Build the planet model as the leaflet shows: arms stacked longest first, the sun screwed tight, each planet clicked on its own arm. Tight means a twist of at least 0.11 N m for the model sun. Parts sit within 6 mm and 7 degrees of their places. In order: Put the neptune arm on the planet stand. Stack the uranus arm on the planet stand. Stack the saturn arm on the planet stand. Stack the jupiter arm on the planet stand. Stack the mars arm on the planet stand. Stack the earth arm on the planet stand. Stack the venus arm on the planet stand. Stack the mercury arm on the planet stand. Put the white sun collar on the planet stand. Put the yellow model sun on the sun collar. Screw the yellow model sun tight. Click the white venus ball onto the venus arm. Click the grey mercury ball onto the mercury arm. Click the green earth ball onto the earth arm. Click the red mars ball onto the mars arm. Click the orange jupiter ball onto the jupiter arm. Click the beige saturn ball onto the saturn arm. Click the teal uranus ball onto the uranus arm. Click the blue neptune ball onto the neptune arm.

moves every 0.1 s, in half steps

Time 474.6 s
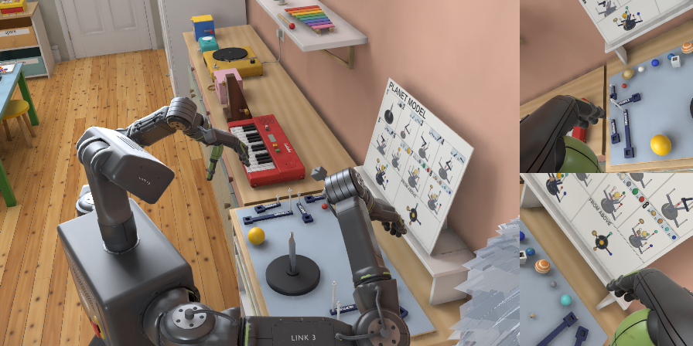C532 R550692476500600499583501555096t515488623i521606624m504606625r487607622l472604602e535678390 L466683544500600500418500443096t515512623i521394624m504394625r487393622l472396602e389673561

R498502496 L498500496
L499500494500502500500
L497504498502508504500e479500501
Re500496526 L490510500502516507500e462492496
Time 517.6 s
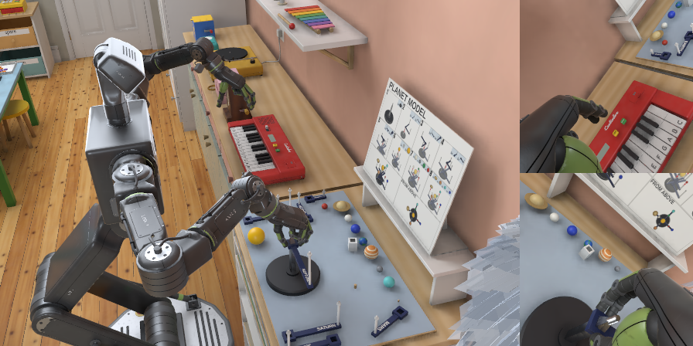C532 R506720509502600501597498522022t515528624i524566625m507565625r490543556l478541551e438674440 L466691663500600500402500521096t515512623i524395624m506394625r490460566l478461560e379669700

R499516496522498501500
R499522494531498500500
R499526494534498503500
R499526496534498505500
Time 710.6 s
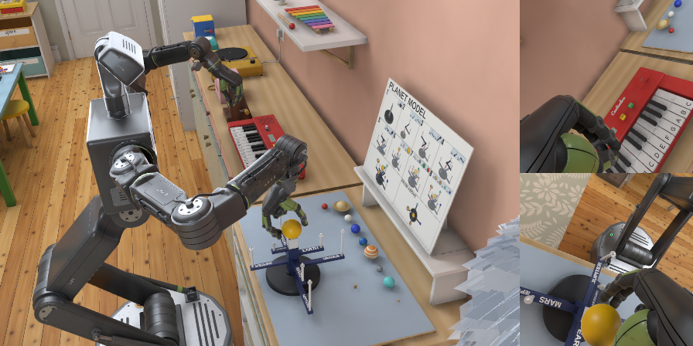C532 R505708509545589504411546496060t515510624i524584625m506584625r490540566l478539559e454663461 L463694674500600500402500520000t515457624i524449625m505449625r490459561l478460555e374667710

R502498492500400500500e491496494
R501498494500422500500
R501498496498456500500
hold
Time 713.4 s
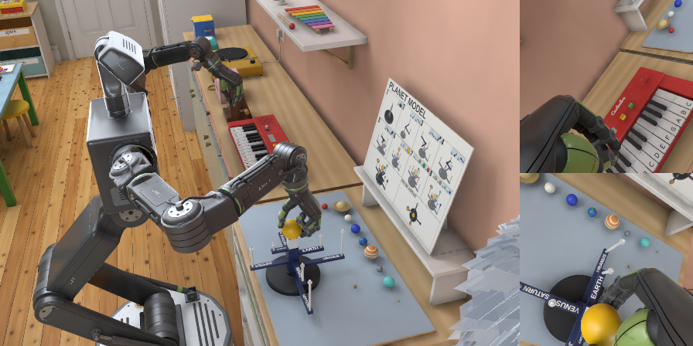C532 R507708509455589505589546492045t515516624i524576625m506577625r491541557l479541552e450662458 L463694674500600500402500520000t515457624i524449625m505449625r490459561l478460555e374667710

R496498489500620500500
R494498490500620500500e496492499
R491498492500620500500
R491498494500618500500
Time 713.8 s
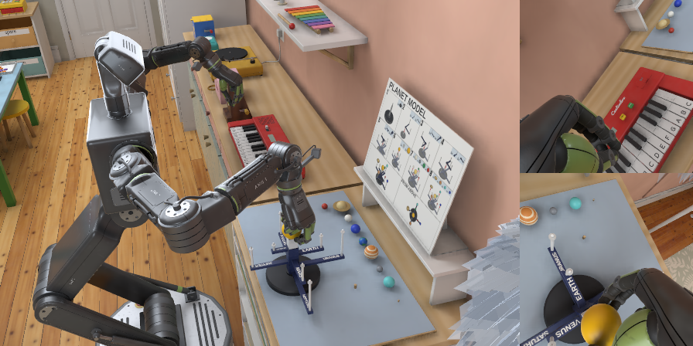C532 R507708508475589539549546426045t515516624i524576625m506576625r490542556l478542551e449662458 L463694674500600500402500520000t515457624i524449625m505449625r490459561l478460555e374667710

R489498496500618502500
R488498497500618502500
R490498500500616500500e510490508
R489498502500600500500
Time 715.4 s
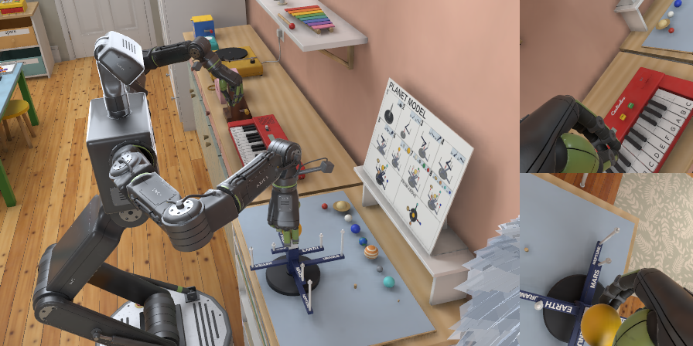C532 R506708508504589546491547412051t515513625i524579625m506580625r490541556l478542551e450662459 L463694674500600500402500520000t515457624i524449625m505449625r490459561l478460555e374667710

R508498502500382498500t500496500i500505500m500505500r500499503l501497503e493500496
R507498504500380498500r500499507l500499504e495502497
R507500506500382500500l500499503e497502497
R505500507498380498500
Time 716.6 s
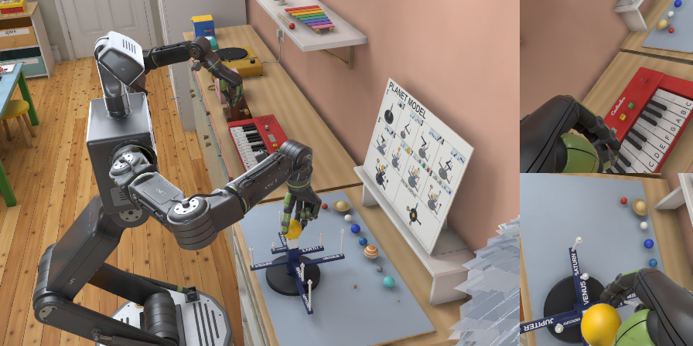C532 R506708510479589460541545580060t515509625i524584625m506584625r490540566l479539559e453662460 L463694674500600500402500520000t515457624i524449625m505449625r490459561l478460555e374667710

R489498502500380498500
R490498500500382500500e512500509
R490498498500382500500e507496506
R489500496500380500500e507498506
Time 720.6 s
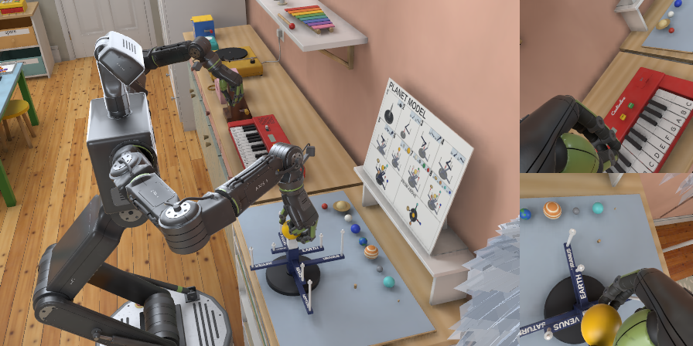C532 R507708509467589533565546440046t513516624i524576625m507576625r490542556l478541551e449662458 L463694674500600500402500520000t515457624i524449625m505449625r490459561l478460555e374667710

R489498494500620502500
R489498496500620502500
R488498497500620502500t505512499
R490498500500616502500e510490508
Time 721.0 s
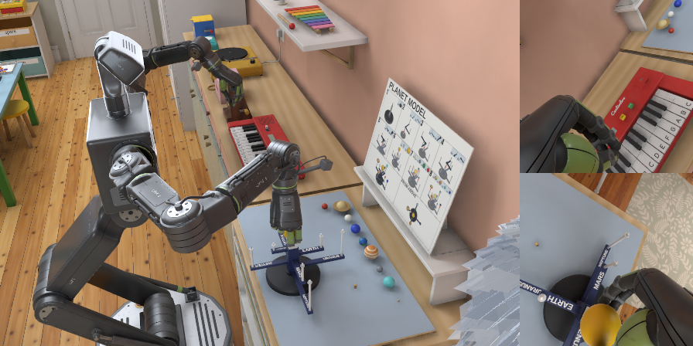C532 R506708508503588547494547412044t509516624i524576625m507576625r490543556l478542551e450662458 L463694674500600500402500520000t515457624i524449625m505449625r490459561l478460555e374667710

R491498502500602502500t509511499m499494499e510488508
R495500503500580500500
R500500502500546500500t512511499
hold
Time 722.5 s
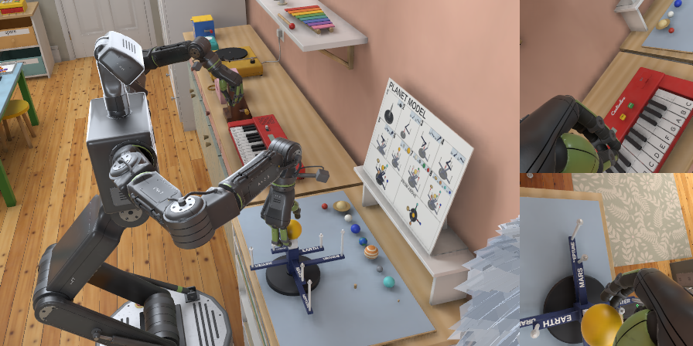C532 R506708508524589540454546425063t514507624i524585625m506586625r490541560l478539555e451661459 L463694674500600500402500520000t515457624i524449625m505449625r490459561l478460555e374667710

R495486495r500499505l501500504
R494480490r500499504l500500502
R492478490l500500502
R497464495498494502500
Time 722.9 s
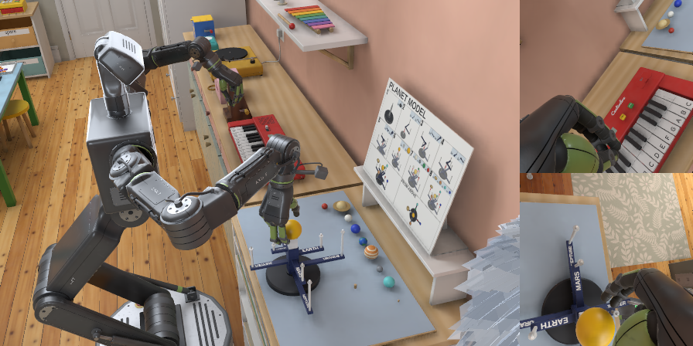C532 R505704506523589540454546424063t515508624i523585625m506586625r490540565l478539559e450660459 L463694674500600500402500520000t515457624i524449625m505449625r490459561l478460555e374667710

R502440502495484503500r500500501
R505442505496482501500e511470515
R503468505
hold
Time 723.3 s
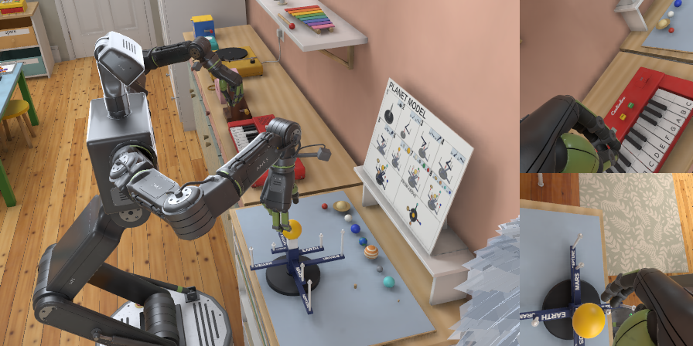C532 R505695507519590540461544419063t515508624i523585625m506586625r490540566l478539560e452656461 L463694674500600500402500520000t515457624i524449625m505449625r490459561l478460555e374667710

hold
R498500498
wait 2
R498500500
hold
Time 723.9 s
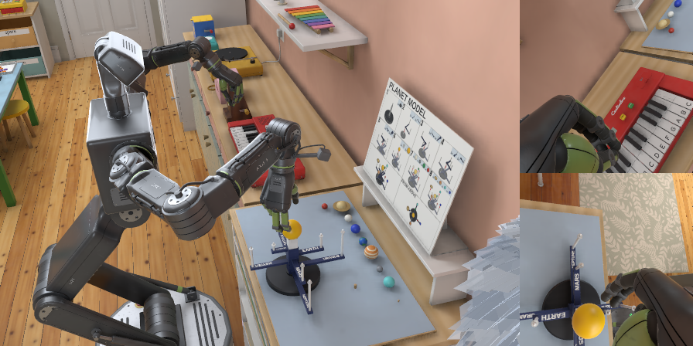C532 R505695507519590540461544419063t515508624i523585625m506586625r490540566l478539560e451656461 L463694674500600500402500520000t515457624i524449625m505449625r490459561l478460555e374667710

hold
hold
R525482528493472503500t500512500i500488500m500488500e528464531
R549466558485444505500e552426564
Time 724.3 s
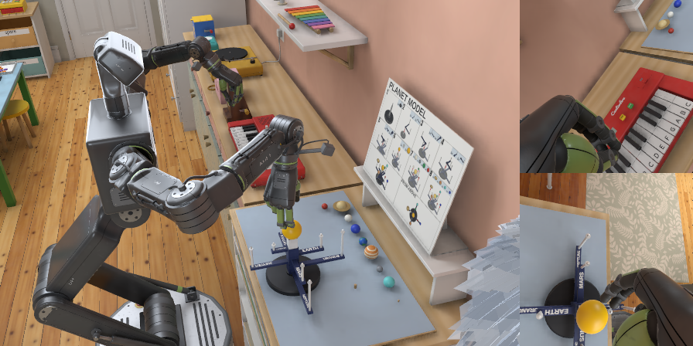C532 R508693511512591539472541413052t515513624i523579625m506580626r490540566l478539560e454653463 L463694673500600500402500520000t515457624i524449625m505449625r490459561l478460555e374667710

R561470577481432504500t500511500i500489500m500489500e556416584
R562486581480434500500t500504500i500499500m500499500r500500499e553440585
R562494581480434496500i500498500m500498500r499500500e552464583
R563498579482432496500t500501500i500498500m500498500r500500499e549480578
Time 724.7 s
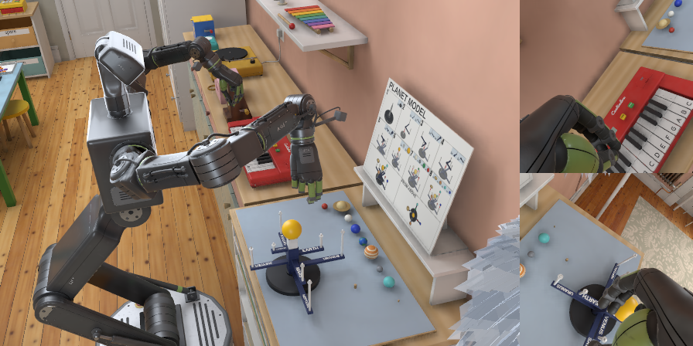C532 R521691528495596527519527406039t515520624i523573625m506574625r490540566l478539560e465640481 L463694674500600500402500520000t515457624i524449625m505449625r490459561l478460555e374667710

R561500579483432494500t501506499i500495499m500495499r500500498l501500498e541488574
R559498578484434490500t500502500i500499500m500499500r501500500l501500500e534492569
R558498580486434487500t500500501i500501500r500500501e530496562
R558498580488434487500t500498500l500500501e527508553
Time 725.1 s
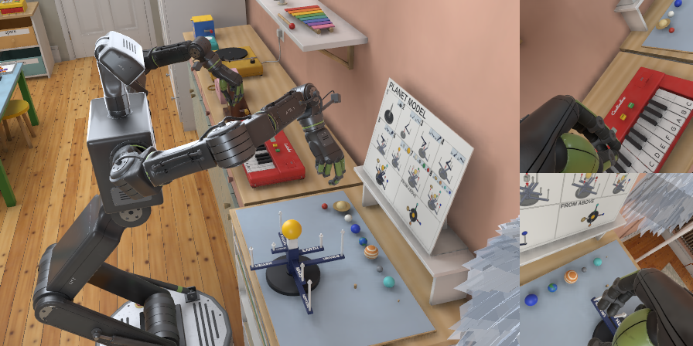C532 R534691545492599512563514424035t515522625i523572625m506572625r490540566l479539559e473637497 L463694674500600500402500520000t515457624i524449625m505449625r490459561l478460555e374667710

R559500578489434485500t500499500
R557506576489434483500
R552522571494432482500
R546546561496434481500
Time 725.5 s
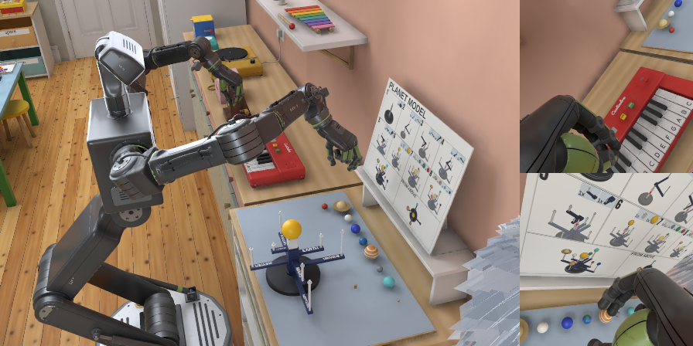C532 R547694561500600502593500463036t515521624i523572625m506572625r490540566l479539560e478641506 L463694674500600500402500520000t515457624i524449625m505449625r490459561l478460555e374667710

R530574539498438481500e512542482
R514600519499444484500e508550465
R503616505503466488500e510556472
R498622500503488495500e514560491
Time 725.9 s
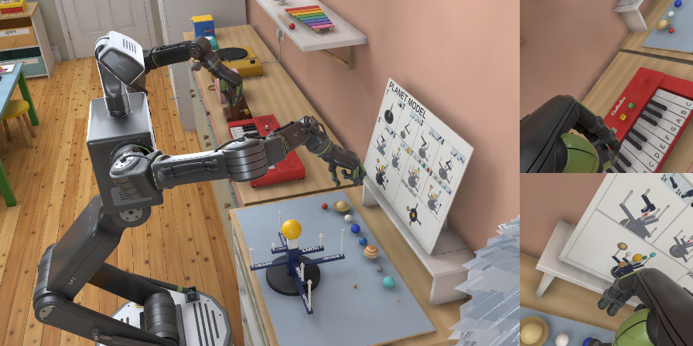C532 R550716565510600502599490495036t515521624i523572625m506572625r490540566l479539560e480651502 L463694674500600500402500520000t515457624i524449625m505449625r490459561l478460555e374667710

R498614500e515556505
R498602500e512550509
R498580498
R497562497
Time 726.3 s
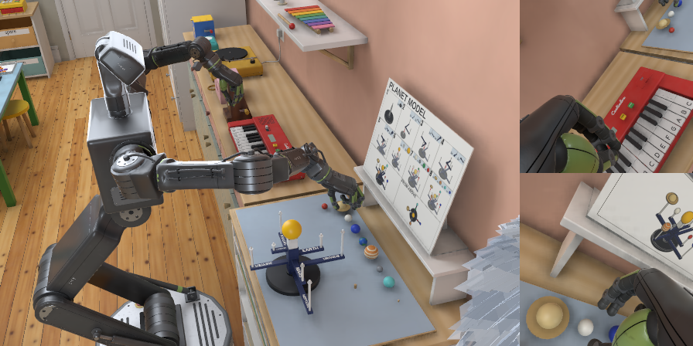C532 R550737566510599503599490495036t515521624i523572625m506572625r490540566l479539560e483662504 L463694674500600500402500520000t515457624i524449625m505449625r490459561l478460555e374667710

R497534497
R498510498
hold
R498498498
hold
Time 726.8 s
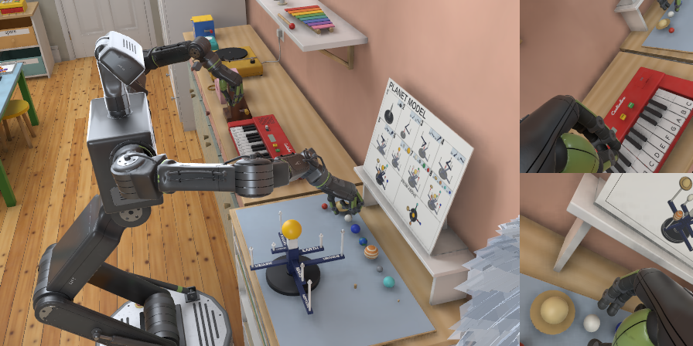C532 R550740566510599503599490495036t515521624i523572625m506572625r490540566l479539560e484665504 L463694674500600500402500520000t515457624i524449625m505449625r490459561l478460555e374667710

R503506497
R507512497
R510520500
R512522501
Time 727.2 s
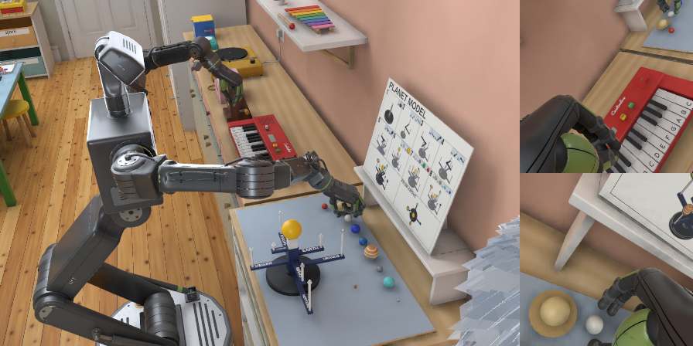C532 R552743566510600503599491495036t515521624i523572625m506572625r490540566l479539560e484667505 L463694674500600500402500520000t515457624i524449625m505449625r490459561l478460555e374667710

R508518500
R502510498
R498504498
R498500498
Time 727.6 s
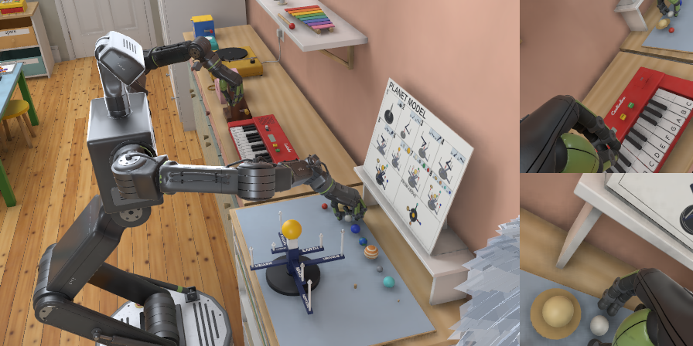C532 R553746566510599503599490495036t515521624i523572625m506572625r490540566l479539560e485669506 L463694674500600500402500520000t515457624i524449625m505449625r490459561l478460555e374667710

hold
hold
R498498500500498500500t500505500i500496500m500495500
hold
Rt500505500i500496500m500495500
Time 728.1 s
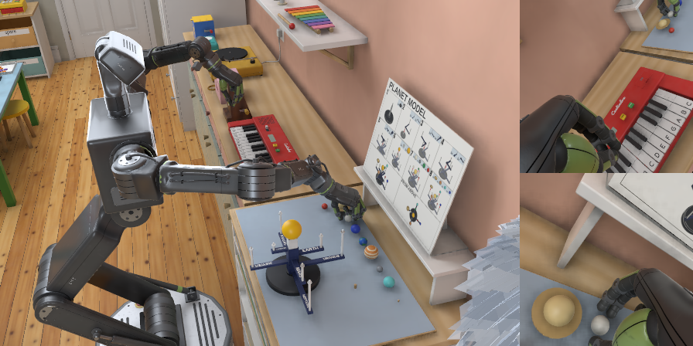C532 R553746566510599503599490496028t515525624i523569625m506568625r490540566l479539560e485669506 L463694674500600500402500520000t515457624i524449625m505449625r490459561l478460555e374667710

Rt500504500i500496500m500495500
Rt500504500i500496500m500495500
Rt500504500i500496500m500495500
Rt500504500i500495500m500495500
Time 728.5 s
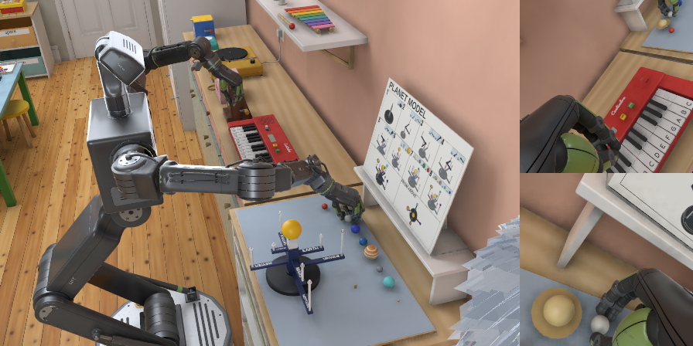C532 R553746566510599503599490496020t515529624i523565625m506563626r490540566l479539560e485669506 L463694674500600500402500520000t515457624i524449625m505449625r490459561l478460555e374667710

Rt500504500m500497500
Rt500499500i500495500m500500499
R498498498t500503499i500499500m500497499
R498496498t500509497i500497499m500495498r500500498l500500499
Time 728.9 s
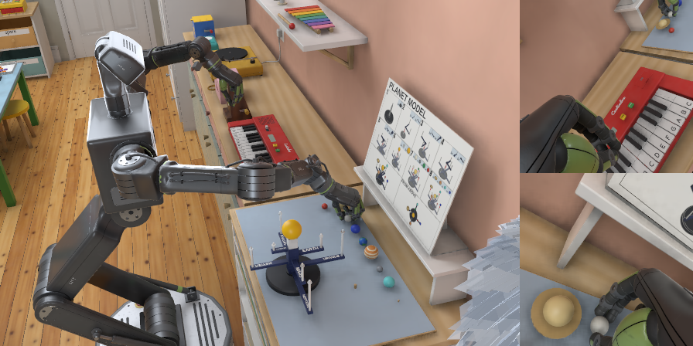C532 R553746566510599503599490496018t515529625i524562626m506562625r490540566l479539560e485669506 L463694674500600500402500520000t515457624i524449625m505449625r490459561l478460555e374667710

R498494498t501513496i499497498m500494498r500500497l501500497
R500490498t501512497
R498486498i499496499r500500497l501501497
R495480497i499495499m500494498r500500497l501500497e498484498
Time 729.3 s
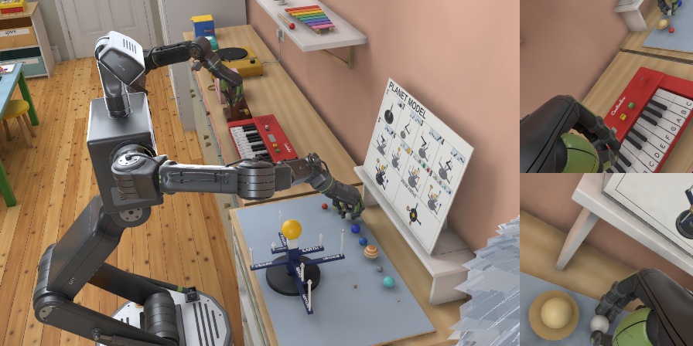C532 R553744566510599503599490496015t516531624i524562625m506561625r490540562l479539556e485668506 L463694674500600500402500520000t515457624i524449625m505449625r490459561l478460555e374667710

R491476496e497478495
R491478496r500500497l500500498e497482495
R493484496l500500498e497494493
Rt501511497m499493497r500501497e498496498
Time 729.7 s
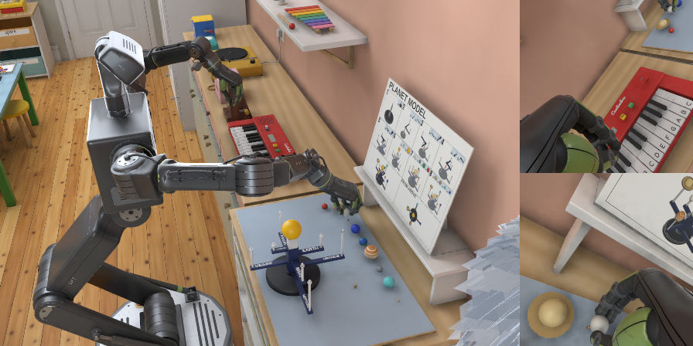C532 R551740566510599503599490496015t516531624i523562625m507561626r490540559l479539553e484665505 L463694674500600500402500520000t515457624i524449625m505449625r490459561l478460555e374667710

R498496498i499495498l500501498
Rt501512497i499494498
Rr499501498
R498492498l500501499
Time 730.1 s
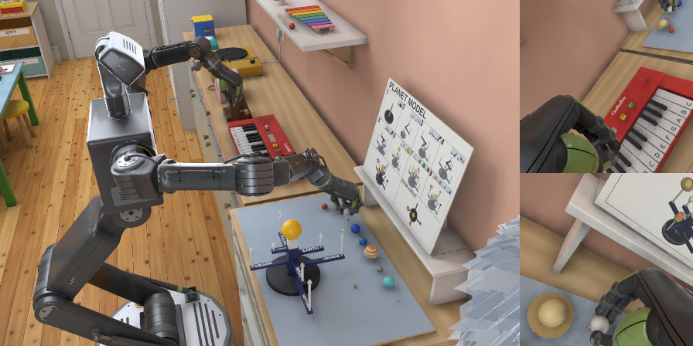C532 R551740566510599503599490496015t516531624i523562625m506561625r490541557l479540552e484664505 L463694674500600500402500520000t515457624i524449625m505449625r490459561l478460555e374667710

R498468498500498500500r500501499
R497436497500494500500r500502499l500501499
R490408492502478500500
R481392482500464500500e470448442
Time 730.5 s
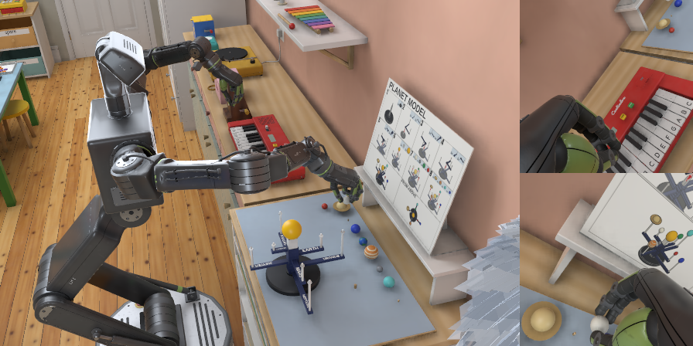C532 R550725565509599504599490507015t516531624i523562625m506561625r490543556l478541551e482659500 L463694674500600500402500520000t515457624i524449625m505449625r490459561l478460555e374667710

R464394468500458500500t500513496e457450425
R445408451500456500500t500514496m500493497e444466408
R426434435502454500500e431490393
R414456426502454502500e421506391
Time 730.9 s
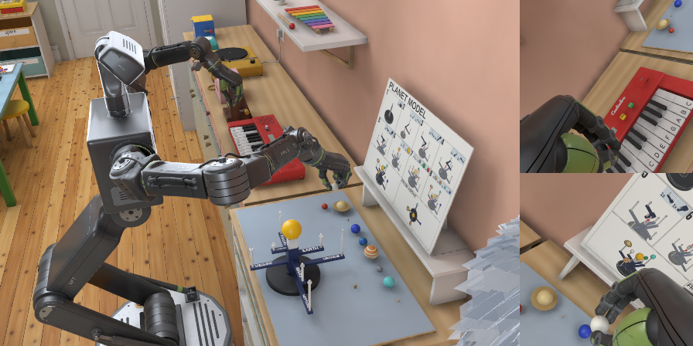C532 R537707554508599507592489539015t515531624i523562625m506561625r490543556l478541551e470651481 L463694674500600500402500520000t515457624i524449625m505449625r490459561l478460555e374667710

R407478421500454502500i499494498e414524396
R405494420500454500500e410540405
R405502420500454502500e408548417
R408504423500456502500
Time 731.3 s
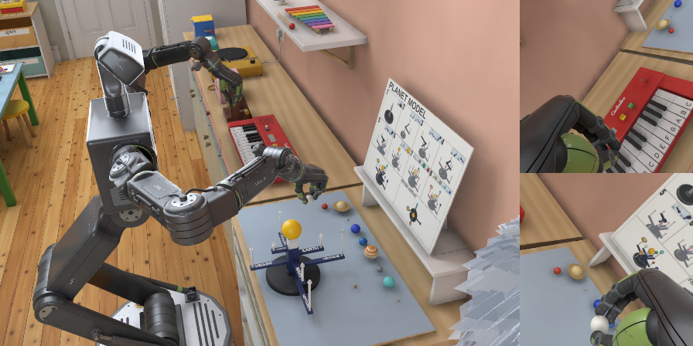C532 R518706537506599510574489567015t515531624i523562625m506561625r490543556l478541551e451659460 L463694674500600500402500520000t515457624i524449625m505449625r490459561l478460555e374667710

R417508431500460502500
R427512439500464502500
R444522455500472502500
R464530470500482502500
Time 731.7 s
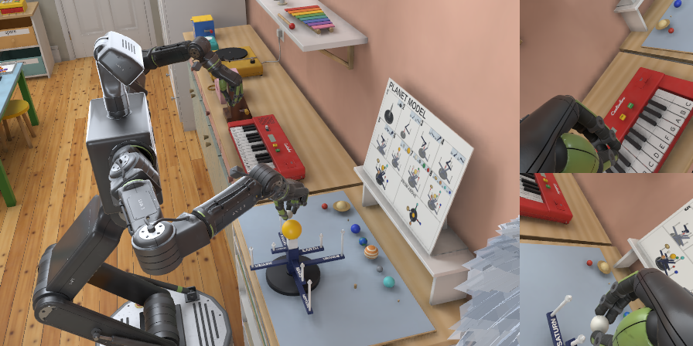C532 R504709525505599511556488582015t515531624i523562625m506561625r490543556l478541551e435669450 L463694674500600500402500520000t515457624i524449625m505449625r490459561l478460555e374667710

R481522486500490502500
hold
hold
hold
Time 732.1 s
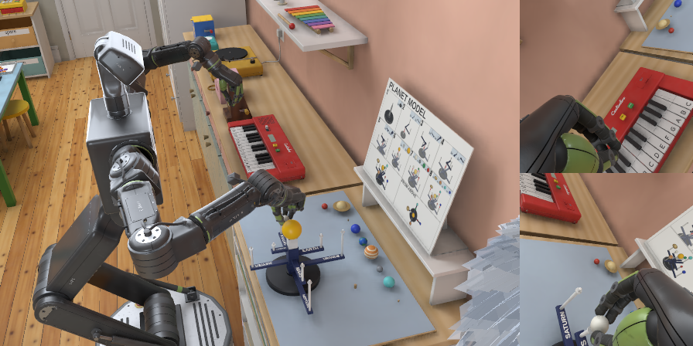C532 R503711524504599511554489584015t515531624i523562625m506561625r490543556l478541551e433670449 L463694674500600500402500520000t515457624i524449625m505449625r490459561l478460555e374667710

hold
R500502498
R502504498
R502506500
R500506502
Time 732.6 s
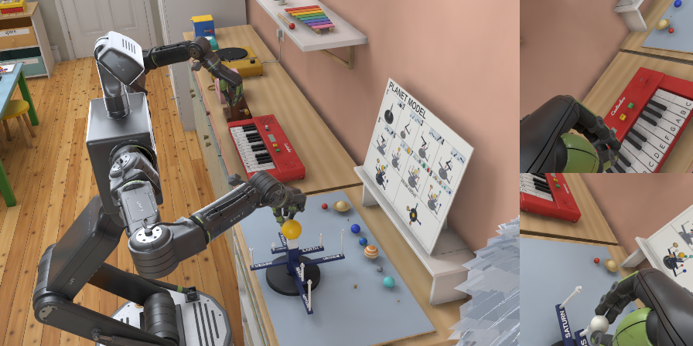C532 R503712524504599511554489583015t515531624i523562625m506561625r490543556l478541551e433670449 L463694674500600500402500520000t515457624i524449625m505449625r490459561l478460555e374667710

R500508500
R500506500
R498504500
hold
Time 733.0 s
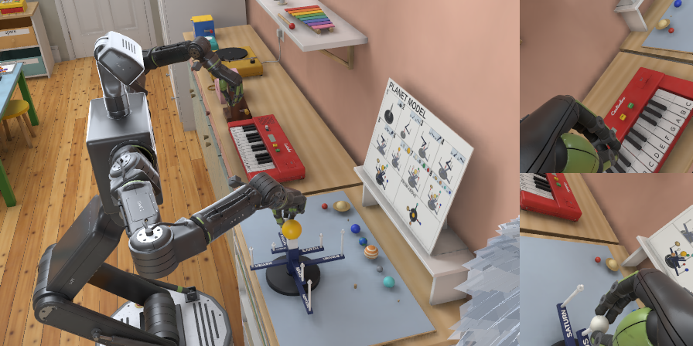C532 R503713524504599511554489584015t515531624i523562625m506561625r490543556l478541551e433671449 L463694674500600500402500520000t515457624i524449625m505449625r490459561l478460555e374667710

hold
R500498500
hold
hold
R500498500
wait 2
R500500500t502521492i499491497m499489495l500500501
R500506500t503527489i498488496m499486493
R500512500t503527489i498487496
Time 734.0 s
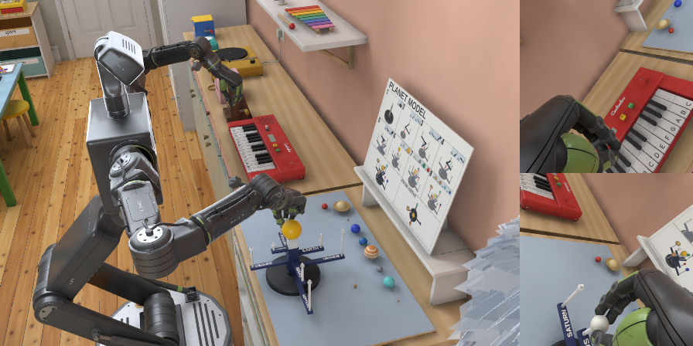C532 R503714524504599511554489583014t515532624i524562625m505560625r490543556l478541551e433671449 L463694674500600500402500520000t515457624i524449625m505449625r490459561l478460555e374667710

R500514500m500486493
R500520500500500502500i498486495l501500500
R500524500
hold
